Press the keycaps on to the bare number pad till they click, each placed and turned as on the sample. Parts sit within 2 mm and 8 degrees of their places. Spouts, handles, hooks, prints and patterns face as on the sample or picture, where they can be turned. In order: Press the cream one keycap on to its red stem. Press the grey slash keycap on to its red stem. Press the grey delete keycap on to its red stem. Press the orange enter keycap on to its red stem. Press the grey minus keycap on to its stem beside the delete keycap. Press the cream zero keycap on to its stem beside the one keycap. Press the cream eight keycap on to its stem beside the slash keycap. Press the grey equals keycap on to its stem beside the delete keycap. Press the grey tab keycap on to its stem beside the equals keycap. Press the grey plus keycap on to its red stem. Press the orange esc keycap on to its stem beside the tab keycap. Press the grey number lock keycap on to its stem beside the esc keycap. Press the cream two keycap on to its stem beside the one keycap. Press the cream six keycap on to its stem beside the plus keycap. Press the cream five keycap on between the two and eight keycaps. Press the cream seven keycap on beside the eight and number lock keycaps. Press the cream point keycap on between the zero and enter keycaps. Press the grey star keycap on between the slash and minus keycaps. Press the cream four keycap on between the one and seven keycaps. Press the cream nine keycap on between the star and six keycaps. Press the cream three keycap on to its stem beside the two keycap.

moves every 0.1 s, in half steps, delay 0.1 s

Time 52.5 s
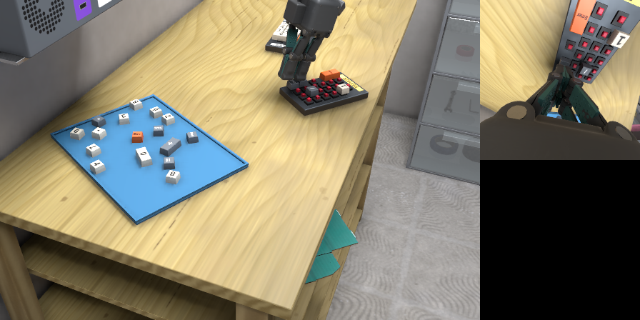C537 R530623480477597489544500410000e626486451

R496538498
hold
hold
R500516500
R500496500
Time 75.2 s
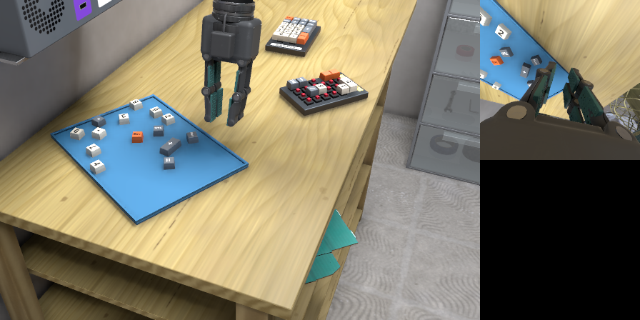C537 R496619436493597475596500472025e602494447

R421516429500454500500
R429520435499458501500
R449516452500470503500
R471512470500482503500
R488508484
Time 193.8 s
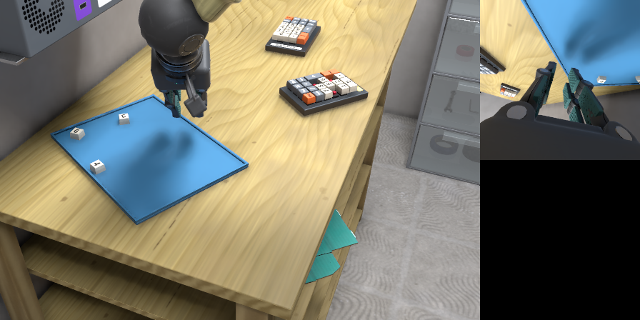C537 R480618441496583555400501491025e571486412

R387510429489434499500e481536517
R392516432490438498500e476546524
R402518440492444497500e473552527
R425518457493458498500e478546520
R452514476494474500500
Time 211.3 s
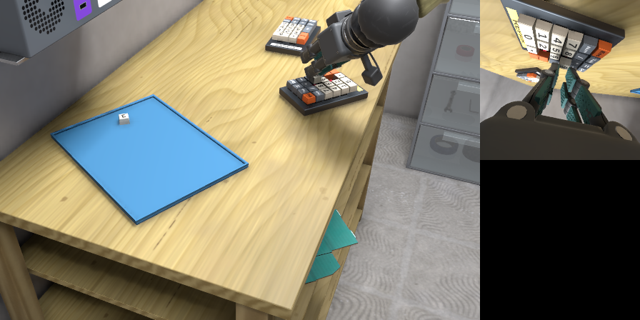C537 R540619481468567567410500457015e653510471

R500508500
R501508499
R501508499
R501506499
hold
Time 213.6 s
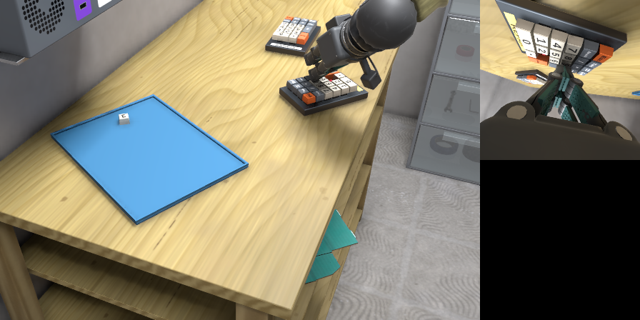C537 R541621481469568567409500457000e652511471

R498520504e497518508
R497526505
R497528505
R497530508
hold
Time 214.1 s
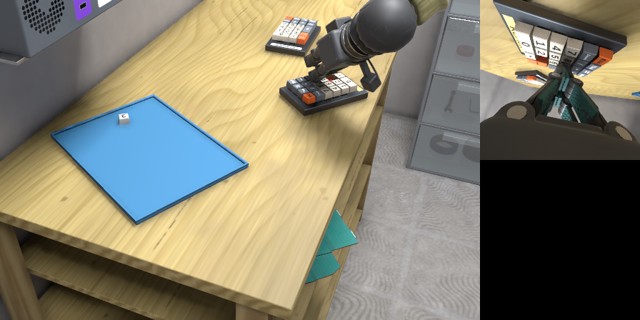C537 R541622481469567567410500457000e651512472

hold
R498514504
R500500500
R499490499
R495484497500500500519
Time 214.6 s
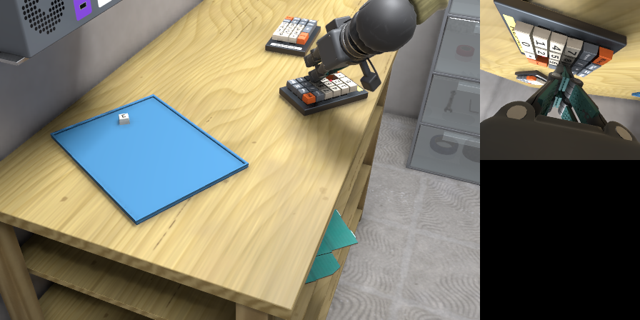C537 R541622481469568567410500457000e652511471

R476480491500502500500e483490496
R454480484500504500500e454490493
R431486476500504500500
R414494469500504500500
R399496464500506500500
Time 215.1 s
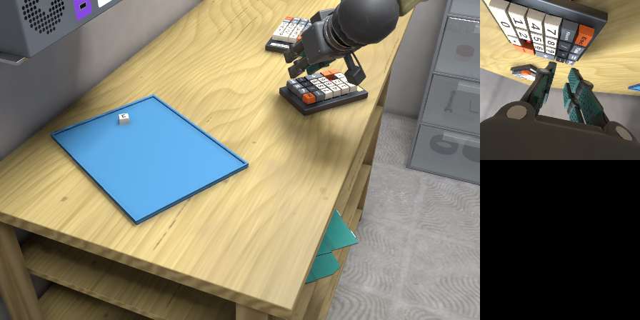C537 R531618479470568567409500459025e642508469

R385496460500506500500
R378498456500506500500e366492451
R378498456499506501500e376500450
R378498459500506503500e379504444
R378498459501506501500e383510440
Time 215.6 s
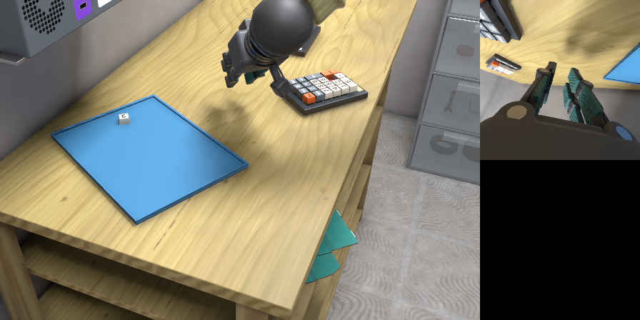C537 R501618468475568569406501466025e607504457

R379502457500506500500
R378506459500506500500
R381512462500506503500
R389516465500506503500
R412516476501504501500
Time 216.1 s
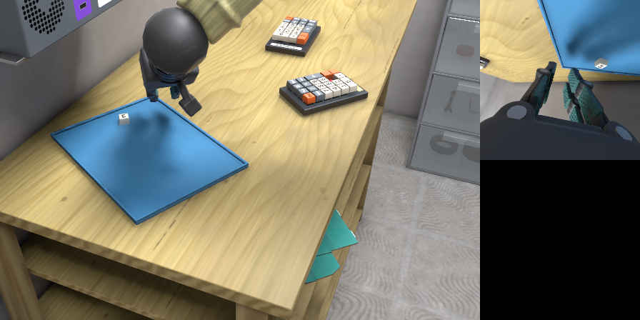C537 R468620457480568570404501472025e575510440

R441512491501502501500
R469504501
R488500505
R498498507
hold
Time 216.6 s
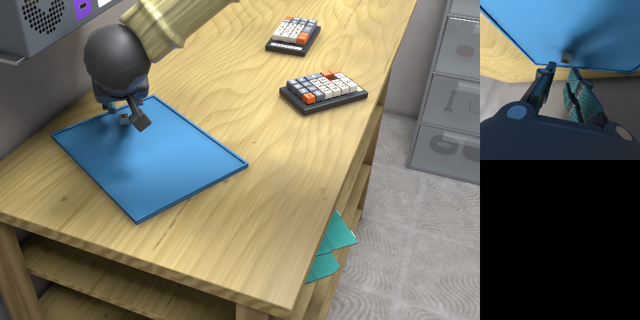C537 R453623454481568571403500474025e563517432

hold
hold
hold
R500500500500502500500
R499506501500506500500
R498512504500508500500
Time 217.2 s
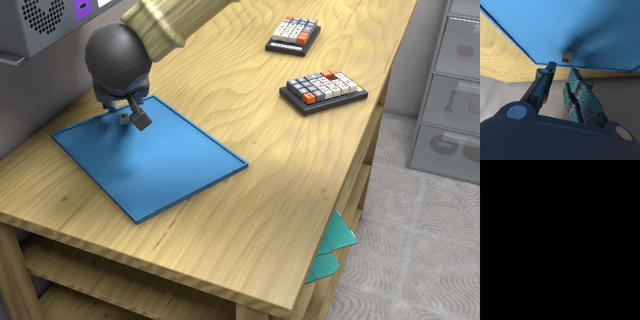C537 R453623455481568571403500475025e563517432

R498514504500506500500
R500514503500504500500
R500510500
hold
R500500497
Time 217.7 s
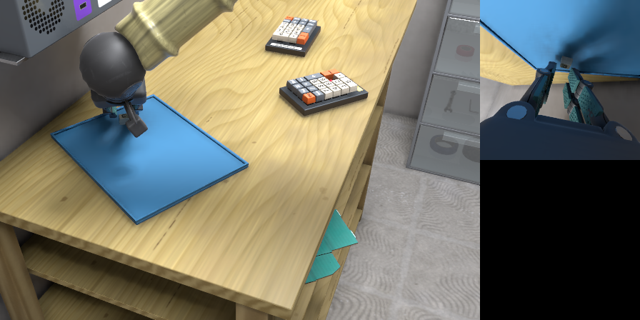C537 R453627456485568572402500479025e561520431

R500500497500500500485
hold
hold
hold
hold
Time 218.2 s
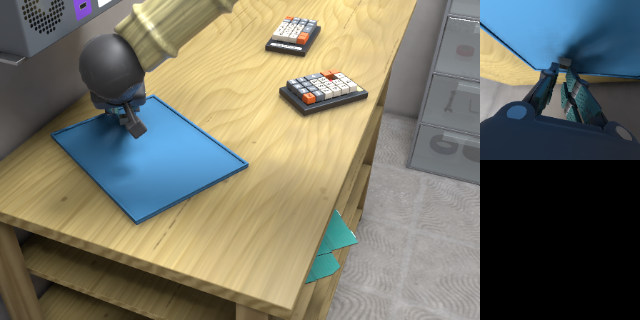C537 R453627455485568572402500479016e561520431

hold
R500486500500500500490
R503472500
R508462501
R520462504
R547470514
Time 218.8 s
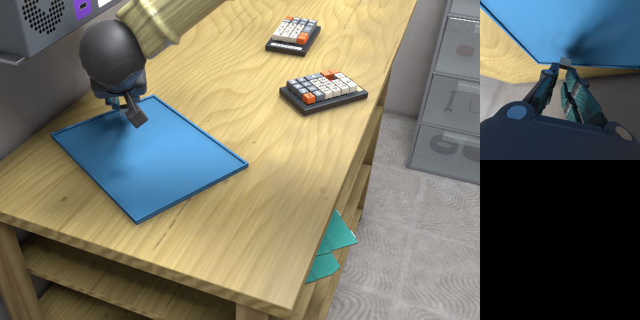C537 R454622455485568572402500479015e563517431

R576478526500502500500
R601488533500512500500e566470548
R617496535501524499500e562478546
R620502536500540497500
R622502539499552499500
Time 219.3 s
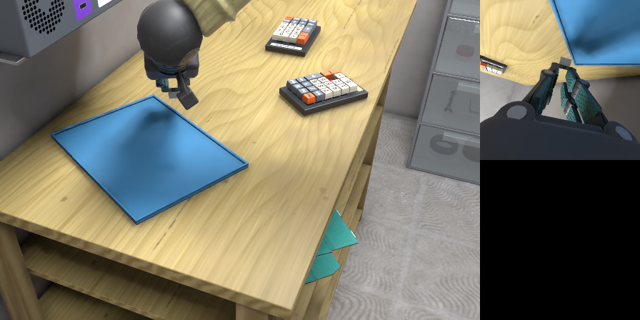C537 R478617463492567573400499490015e578509441

R622500539499560499500
R622498536500562497500
R625500536500564497500
R622500536501564499500
R624500537500564500500
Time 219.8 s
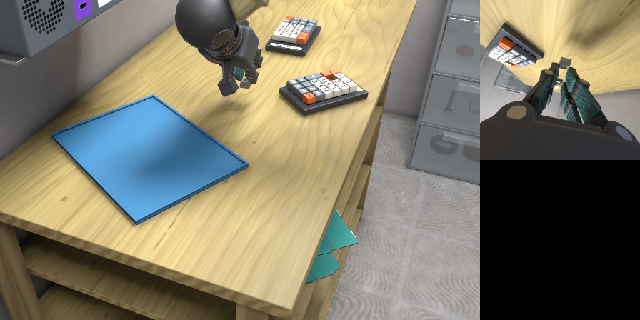C537 R511617473531568566410500543015e589508449

R621500537499564499500
R621500537500564497500
R616502534500560497500
R596502527500550497500
R572502521500536500500
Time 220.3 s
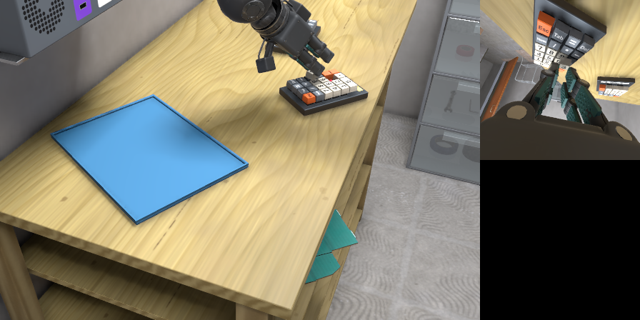C537 R543618482561568540445500584015e606510460

R539502511501522499500
R517504504
hold
R501502499
hold
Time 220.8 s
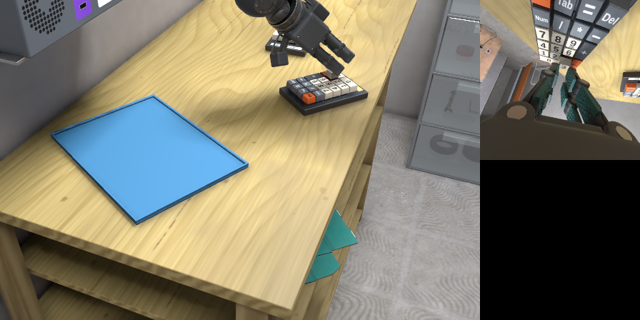C537 R550619485567567532457500590015e612512464

R499500499
hold
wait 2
R500500500
R500504500500502500500
R500506500
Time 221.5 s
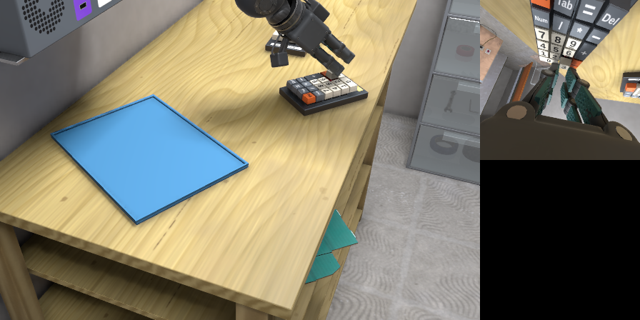C537 R550619485567567532457500590015e612512464

R500508500
R500506497
R500504497
R499502499
R500502500500500500510
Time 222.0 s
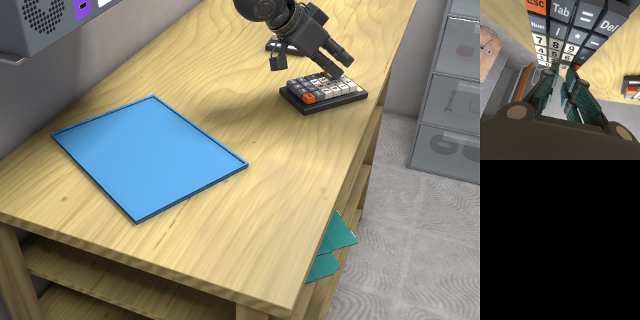C537 R550621485567567531458500591015e611513464

R500500500500500500506
R501500499
hold
hold
hold
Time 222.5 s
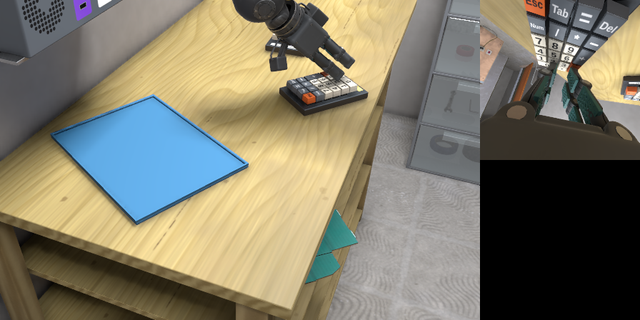C537 R550621485567567531458500591022e611513464

R501498499
R501496499
hold
R500496497
R500498497500500500479
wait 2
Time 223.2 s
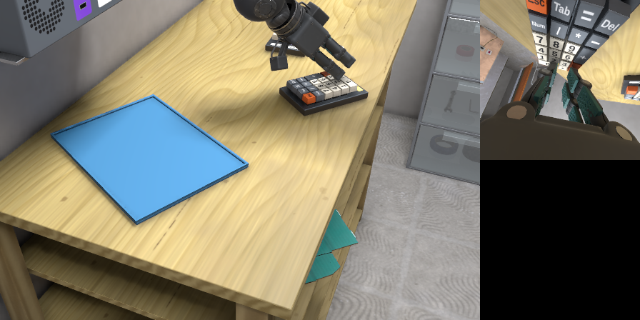C537 R551621485567567531458500591019e611513464

hold
hold
R501504499
R501510499
R501514499
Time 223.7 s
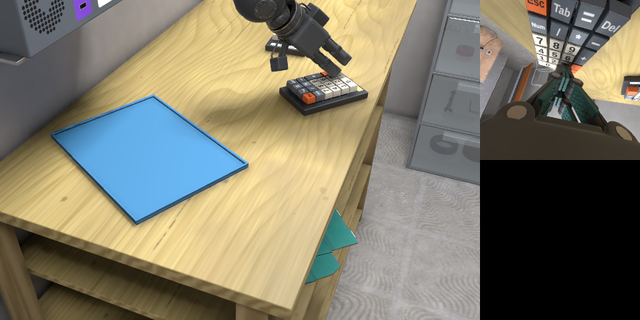C537 R551621485567567531458500591000e611513464

R504520502
R505524503
R507528502
hold
hold
R504514502
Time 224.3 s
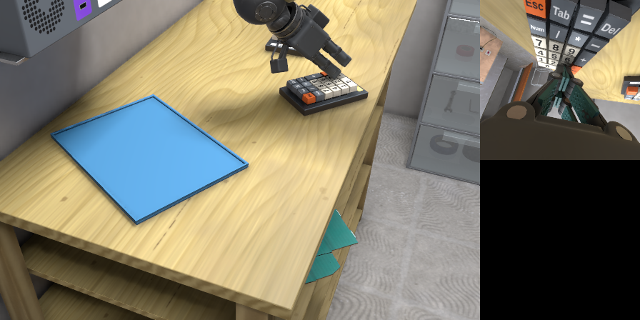C537 R551622485567567532458499591000e611514464

R500496500
R500474500e518492503
R500450497499500501540
R495436491498500504540e520466490
R485440486497500508540e510448475
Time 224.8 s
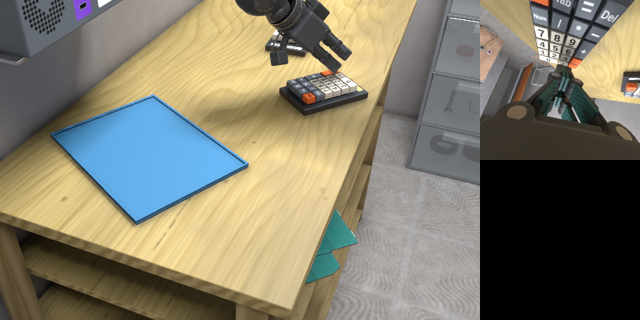C537 R550618485567568531458500591000e614512464

R465462472492500521540e512462484
R446482457485500532540
R438496451482500537540
R438502454482500537540
R454502466487500528536
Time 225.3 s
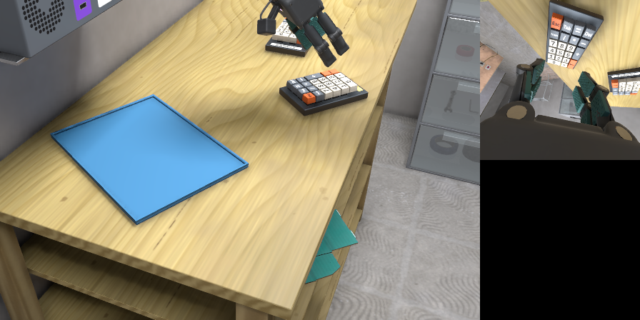C537 R540608477550583524458500591076e619506463

R476502482492500515500
R489500491497500508500
R497502497
hold
R501500499
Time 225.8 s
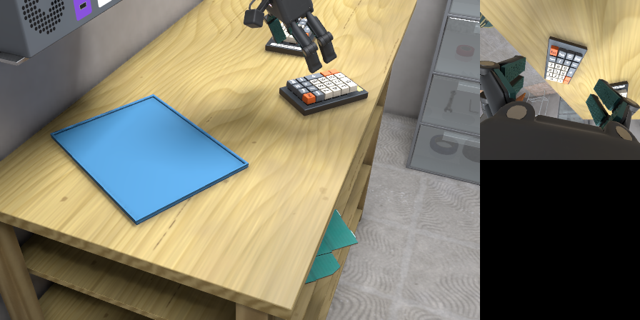C537 R533608472538591518458500591112e622507465

hold
hold
hold
hold
hold
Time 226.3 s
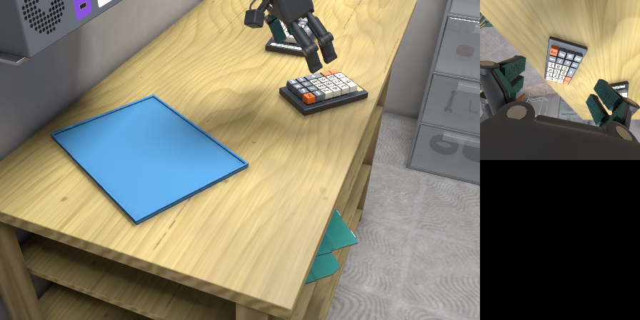C537 R533609472538591518458500591112e622508465

hold
hold
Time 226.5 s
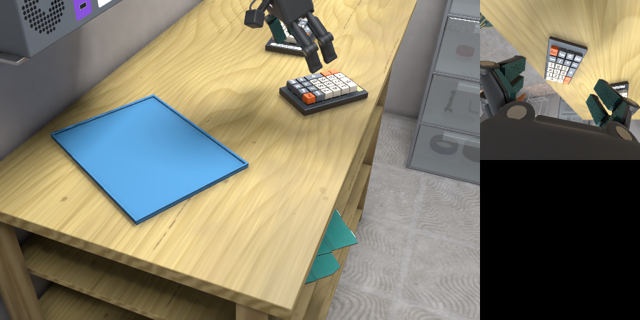C537 R533609472538591518458500591112e622508465

hold
hold
hold
hold
hold
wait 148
done
